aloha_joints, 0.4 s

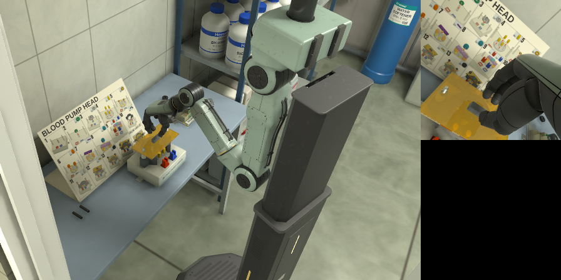R joints -7 -9 134 7 -87 -9, 472 91 183, 3 1 -100, 95 30 3, 22, tips 20 36 148, 31 77 150, 9 77 150, -13 51 73. Torso joints 784. Base. Camera -482 811 1257, 50 -54 -68, -67 -74 10
[-0.119, -0.153, 2.345, 0.118, -1.521, -0.150, 0.20, 0.020, 0.036, 0.148, 0.031, 0.077, 0.150, 0.009, 0.077, 0.150, -0.013, 0.051, 0.073, 0.784, 0.000, 0.000, 0.000]

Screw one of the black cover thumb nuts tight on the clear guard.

[0.063, 0.010, 2.215, 0.206, -1.578, -0.254, 0.19, 0.020, 0.035, 0.148, 0.031, 0.076, 0.150, 0.009, 0.077, 0.149, -0.013, 0.049, 0.079, 0.784, 0.000, 0.000, 0.000]
